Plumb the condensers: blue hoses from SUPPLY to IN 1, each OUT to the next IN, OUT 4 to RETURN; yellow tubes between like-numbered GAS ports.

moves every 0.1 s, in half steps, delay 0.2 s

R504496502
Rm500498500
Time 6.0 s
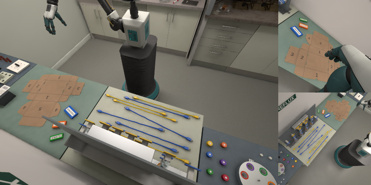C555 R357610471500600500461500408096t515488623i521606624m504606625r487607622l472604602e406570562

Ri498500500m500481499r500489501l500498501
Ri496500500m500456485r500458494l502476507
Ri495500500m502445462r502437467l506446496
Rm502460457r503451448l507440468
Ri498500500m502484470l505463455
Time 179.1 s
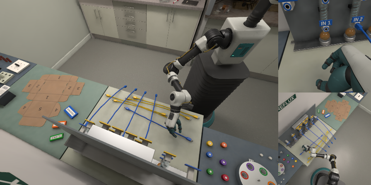C555 R554695308540578452427496432015t515526625i515568626m506544574r490540566l479539559e559678427

R535508509498472499500
R522504505498484499500
hold
R504498502500498500500
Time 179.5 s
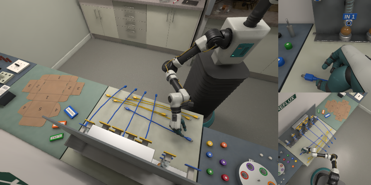C555 R563699311552577462446495416015t515526625i515568626m506544574r490540566l479539559e556675430

hold
hold
R513506490499498497500
R524516480497496497500
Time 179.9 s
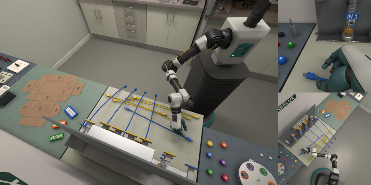C555 R564699311553577463448494415015t515526625i515568626m506544574r490540566l479539559e556675431

R533526475497494497500
R535530474499496497500
R525530483
R512526492500498500500
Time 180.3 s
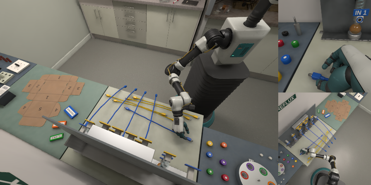C555 R569703307556575464451494413015t515526625i515568626m506544574r490540566l479539559e562681427

R503518499
R501512503t500502500i500498500
R501508503
R502504501t500507500i500494500
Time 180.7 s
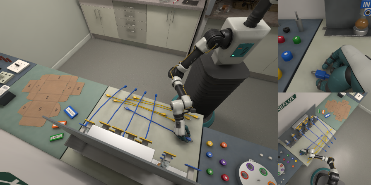C555 R571709305556574464451495413015t515526625i515568626m506544574r490540566l479539559e568685423

R504502500i500494500
Rt499506500i501493500
R504500500t499506499i501493499
Rt498502499i500498499
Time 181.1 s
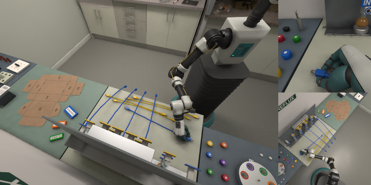C555 R571710305556574464451495413006t517531625i515562626m506544574r490540566l479539559e569686423

Rt500513496i502488496m500500499r500500499l500500499
Rt501524491i504477491m500500497r500500497l500500497
R502496501t502531486i506470485
R502478501m500500497r500500497l501501497
R502456501t502527489i504474488m500500497r500500497l501501498
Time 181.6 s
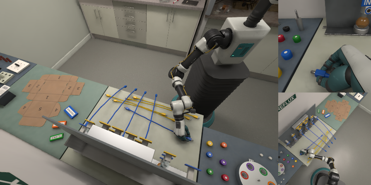C555 R572710305556574464451495413003t517533625i517559626m506544573r490540565l479539558e569686423

R502434501t501519493i503481493m500500497l501501498
R500418500497502501500t501514495i503486495m500500497r500500497l500500498
R495404496493506501500m500500497l500500498
R492398492489510500500m500500497r499500497l500500498
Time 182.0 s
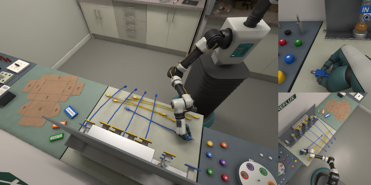C555 R572703305556574464451495413002t516534624i516559626m507544569r491540561l479541555e566684423

R490392489486512498500m500500497r499501497l500501498
R489390486485514500500
R487388485482514501500m500501498
R489390486482514501500
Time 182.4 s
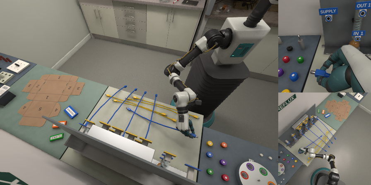C555 R569682303554572455446489417003t516534624i517559626m507544565r490541558l479541552e559677422

R489390486483514499500t502516495i501484494r500501499l500500499
R488392488483516499500t502519493i502481492m500500499
R485390489483518499500t503522492i503478491r500502499
R485388489484518502500t503525490i505476489
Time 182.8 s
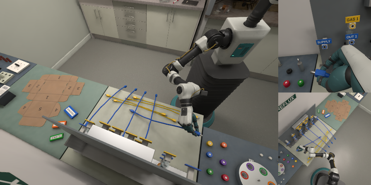C555 R566658299548565441437479425003t516534624i517559626m507545563r490541557l478541551e555672417

R488388493484520502500t503528489i505474488
R489388495484524502500t503531487i506471486
R491390500486526502500
R496390505487526505500
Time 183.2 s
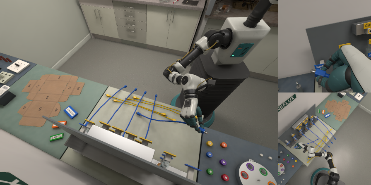C555 R562635296539557428428470438003t517534624i516559625m507545563r490543556l478541551e556669407

R501394512489526506500
R506396520488528508500
R510402531488528508500
R514410539490528509500
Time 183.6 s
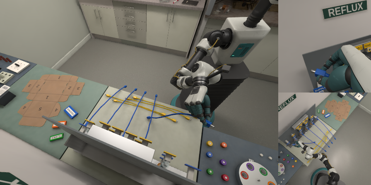C555 R560612296523550417418463456002t517534624i516559625m507545563r490543556l478541551e567667388

R516414548490530507500
R519422556491530505500
R520430568493530506500
R522442575494532504500
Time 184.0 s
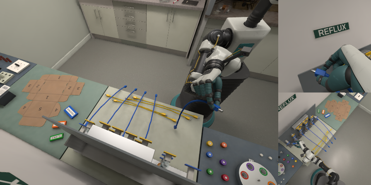C555 R561592304502544410413456477002t517534624i516559625m507545563r490543556l478541551e584661370

R521452581496534500500
R521464586498532499500
R520478590500532496500
R519490591501532494500
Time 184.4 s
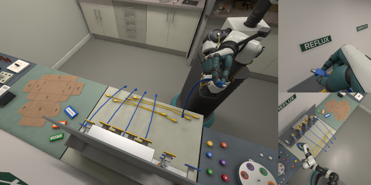C555 R564580319480539410411455500002t518534624i516559625m507545563r490543556l478541551e603651359

R519504591501532492500
R518514589503532488500
R517526586506532487500
R516536583506530487500
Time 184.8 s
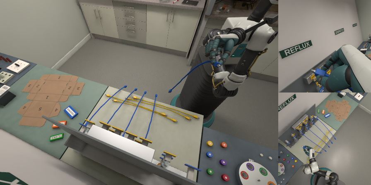C555 R567578339462540417411459521002t518534624i516559625m507545563r490543556l478541551e618644355

R514546578506528485500
R512552573507528484500
R510564566505528483500t501530486i506470485
R507572553505528483500
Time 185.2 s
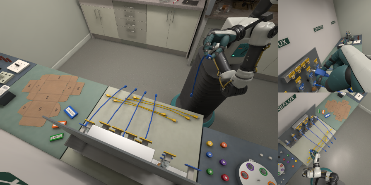C555 R569586357450547428414468539002t518534624i516559625m507545563r490543556l478541551e628644356

R496580529504524486500
R486584502502520490500
R475582467499510493500
R468572438
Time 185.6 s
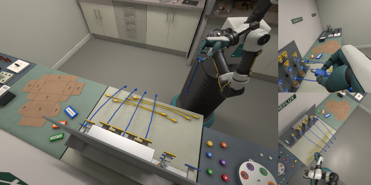C555 R570602368443556439419477554002t518535624i516559625m507545563r490543556l478541551e630655361

R469562423499496497500
R469556416499494497500
R471552413501494498500
R471550413502492496500
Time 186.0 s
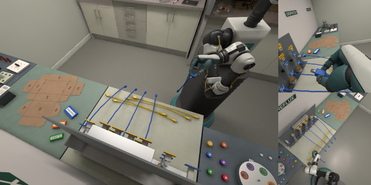C555 R563619356443557441420480557002t517535624i516559626m507545563r490543556l478541551e619675373

R469550412502492495500
R467548411502494495500
R465550410504496495500
R464552412505496493500
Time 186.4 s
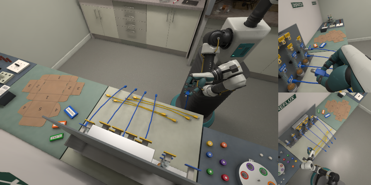C555 R556631337447559439418482554002t517535624i516559625m507545563r490543556l478541551e608681380

R464554414505494493500
R464556418506494492500
R465562426507494488500
R466568428508494486500
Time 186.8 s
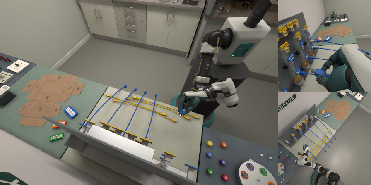C555 R548644318452564440415483551002t517535624i516559625m507545563r490543556l478541551e601681381

R469576436509494484500t501529487
R473582447510494483500
R476588455508494482500
R479590458508494482500
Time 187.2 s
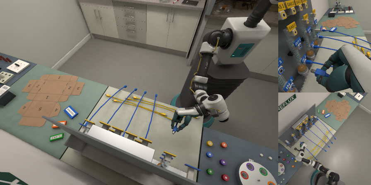C555 R540660303460572443413489547002t517535624i516559625m507545563r490543556l478541551e597678379

R480586461509496484500
R480572461507496488500
R484546458
R485518459
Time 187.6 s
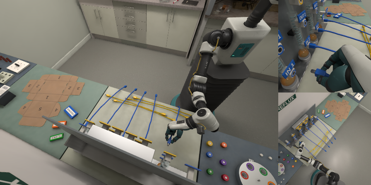C555 R535680294472580448410497544002t517535624i516559625m507545563r490543556l478541551e594675378

R490502467
R494496480
R498494490t500526489i505473487
Rt499518493i504480492l500501500
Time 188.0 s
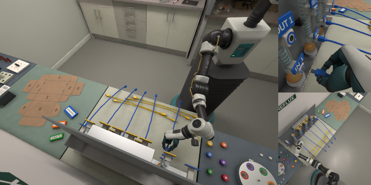C555 R531688285475582449410499543002t517535624i516559625m507545563r490543556l478541551e594669372

Rt498513496i502485495
Rt500513496
hold
Rt503515495
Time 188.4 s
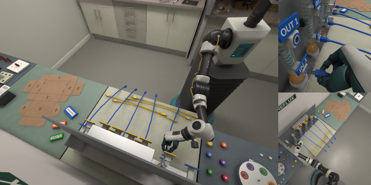C555 R531687283475582448410499543003t515534624i518559626m507545563r490543556l478542550e594668371

hold
hold
hold
hold
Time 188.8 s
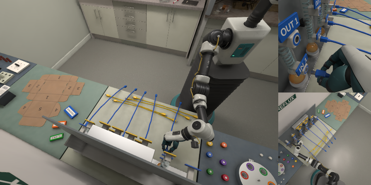C555 R531687283475582448410499543003t515533624i516559626m507545562r490543556l478542550e594668371

R499494497500504500500
R497492492499506502500
R497490488497506501500
R496492489497506501500
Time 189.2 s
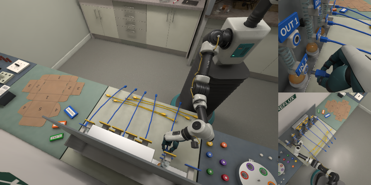C555 R531687283474582449410499544003t515533624i516559626m507545562r490543556l478542550e594667370

R498494490
R499494493
R499494497t503515495
Rt504516495i503484494
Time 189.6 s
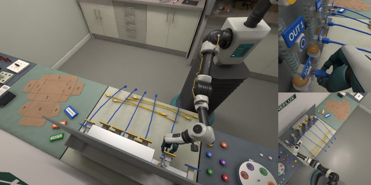C555 R529687280472581449412499547003t515533624i516559626m507545562r490543556l478542550e595662367

Rt505519493i504481492
Rt505522492i504478491
Rt505525490i504476489
Rt505527489i503473487
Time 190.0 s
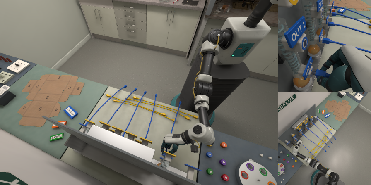C555 R529687280472581449412499547003t515534624i517559626m507545562r490543556l478542550e595662366

Rt506530487i505471485
R501496498
R500496496
R500496489
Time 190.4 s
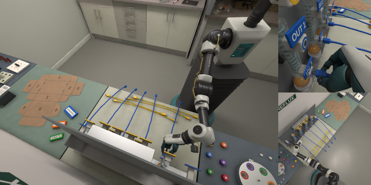C555 R529687280472581449412499547003t515534624i516558625m507545562r490543556l478542550e595662366

R500496485
R501496483
R500496485
R501496483
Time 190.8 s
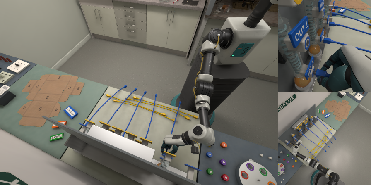C555 R529687278471581449412499547002t515534624i516559625m507545562r490543556l478542550e595659365

hold
Rt505529487
hold
hold
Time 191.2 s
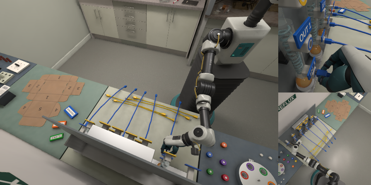C555 R529686278471582450412499548002t514535624i516560626m507545562r490543556l478542550e595656363

hold
R502498495
R503496499t505523491i505474489
R502498501t501508497i501491497
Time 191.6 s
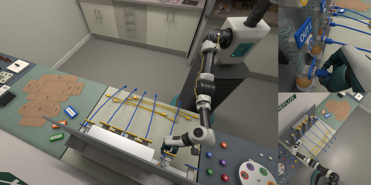C555 R529686278471581450412499548001t512536623i515560626m507545562r490543556l478542550e595656363

R502498501t500499500i500501500
R503498508497490501500t500497500i500503500
R504500515493480501500t500495500i500504500
R506502522490474502500t502493500i500504499m500499505r500498503l500498503
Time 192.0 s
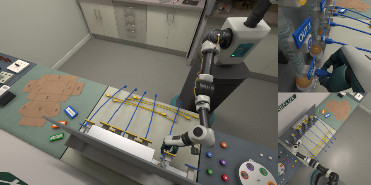C555 R529686278471581449412499547003t512535623i515562626m507545562r490543556l478542550e595658364

R505500524490472502500t502495501i500502500l501497504
R505500524490474502500t502497501m500499508r500498507l500499503
R506500522490476502500t501504501i500495500m500500508r500499508l501499507
R506500516495482502500t501506500i500494500
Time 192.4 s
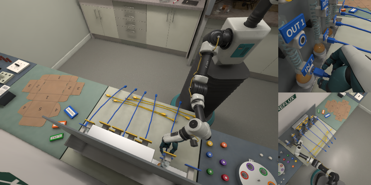C555 R530687281480578440405500532011t513529624i515566625m507544566r490541558l478540553e592671375

R505498509497488501500i500494500
Rt501505500i501494500
Rt500504500
Rt500503499i501495498
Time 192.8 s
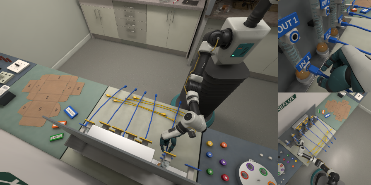C555 R531688284488575435402500518004t515533624i515561626m507544574r490540566l479539560e588677383

Rt501512496i502486495m500500498r500500498l500500498
R501492498t500502499i500496499m499500500r500500499l500500499
R501490494t501508498i502490497m500500499r500500498l500500499
R500490489t502517494i503482493m500500497r500500497l500500498
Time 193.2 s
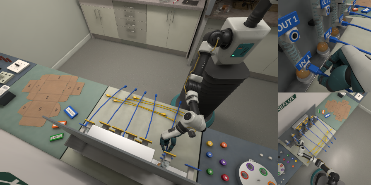C555 R531688284488575435402500518000t515537624i516557625m507544574r490540566l479539559e588678383

R502492486t503521492i504479491l501500497
R502492481t502519493i503481492m500500497r500500497
R502494477497498501500t502517494i503482493m500500497r500500497l501501498
R502494475t502516494i503483493m500500497l501501498
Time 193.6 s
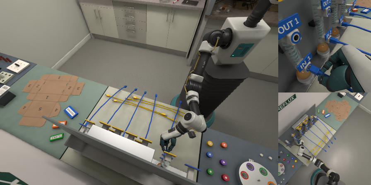C555 R530687283488575435402500518000t515537624i516556625m506544571r490540563l479539557e588676382

R503494473t502515495i503484494m500500497r500500497l500500498
R501496472m500500497l500500498
Rt502514495i503484494m500500497r500501497l500500498
Ri503485494m500500497l500501498
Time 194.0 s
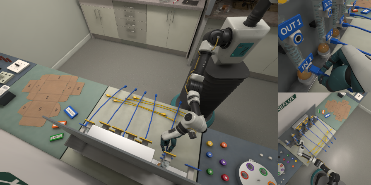C555 R530687282487575435402500519000t515537624i516557625m507544567r490540560l479540554e589675380

Rt502513496
Ri503486495m500501498r500501499l500501499
R505494483t501512496i502487495
R504496495498500499500t501505498i501494497m500500502r500500502l500500501
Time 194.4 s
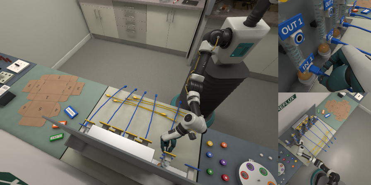C555 R530687282487575435402499519000t515537624i516557625m507544564r490541557l479541552e589675380

R504494506500500500500t501494500i500504499m500499504r500499503l500499503
R506488511t500489501i499510500m500499506r500499507l500499505
R509474515t500487501i499511500l500499504
R514456524501496503500t500493501i499508501
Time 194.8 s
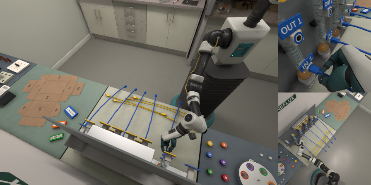C555 R530687282487575436402500519000t515537623i516558625m507544565r490541558l478541553e589676381

R518450528503486503500i500502500m500500502r500500502l500500502
R530474531506470507500m500500502r500500502
R541496531508454512500i500499500l500500502
R547508532509446515500m499500502
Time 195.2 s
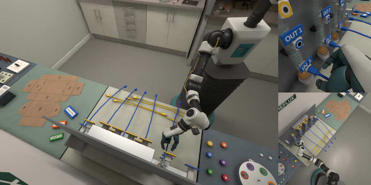C555 R533680286489576436401498514016t515526625i515569625m507544570r490541564l478540557e587678383

R551504533509444515500m499500502r500500501l501499502
R553504532511444516500m500500502l501499501
R553502532510444517500m500500502
R553502532510444517500
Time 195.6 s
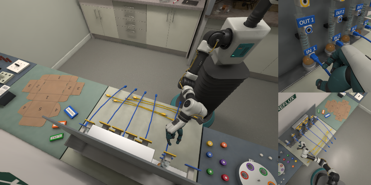C555 R542681293504580440403488478015t515526625i515568625m506544572r490541566l478540559e582684397

R555502533511444516500
R555502533511444516500
R555504535511444514500
R554506537511444514500
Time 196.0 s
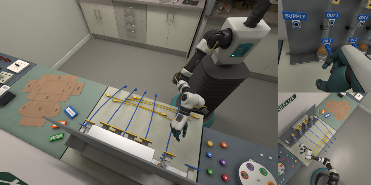C555 R554683300517585451423480440015t515526625i515568625m506543574r490540566l479539560e574686410

R550506535511448514500
R542504529510458511500
R533502523508466508500
R521502516505478504500
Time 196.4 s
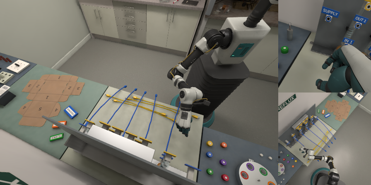C555 R566685308524591466455479413015t515526625i515568625m506543574r490540566l479539560e565682418

R511500509503488503500
hold
R504496502
hold
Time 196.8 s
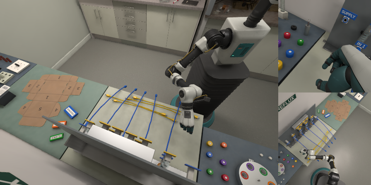C555 R571686312525594474472482406015t515526625i515568625m506543574r490540566l479539560e562679421

hold
B499499500
B495495500
B488488499
B481481499
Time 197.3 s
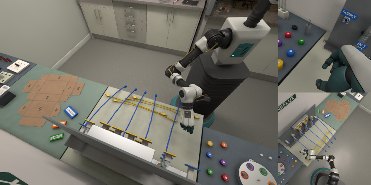C555 R571686312524594475473482406015t515526625i515568625m506543574r490540566l479539560e561679421

B476476498
B473474498
B472474498
B475476498
